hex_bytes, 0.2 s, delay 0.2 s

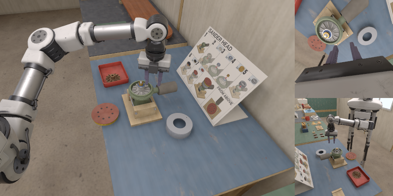R 36 499 563, -1 100 1, 99 1 -15, 38. Base. Camera 1512, 2 73 69, 100 -3 0

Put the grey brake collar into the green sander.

6F29808CF800800800A89800800800
